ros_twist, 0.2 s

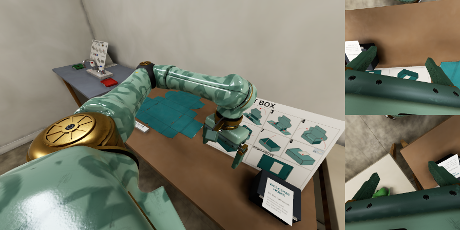R 397 -190 191, 0 8 -100, 1 100 8, 110. L 396 189 193, 0 -10 -100, -2 100 -10, 110. Base. Head 58 39. Camera 138 71 543, 41 66 -63, 85 -53 0

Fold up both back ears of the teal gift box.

right_twist: {linear: {x: 0.000, y: 0.000, z: 0.000}, angular: {x: 0.00, y: 0.00, z: 0.00}}
right_gripper: {position: 0.110}
left_twist: {linear: {x: 0.000, y: 0.000, z: 0.000}, angular: {x: 0.00, y: 0.00, z: 0.00}}
left_gripper: {position: 0.110}
cmd_vel: {linear: {x: 0.032, y: 0.294}, angular: {z: 0.18}}
head: {pan: 0.00, tilt: 0.00}
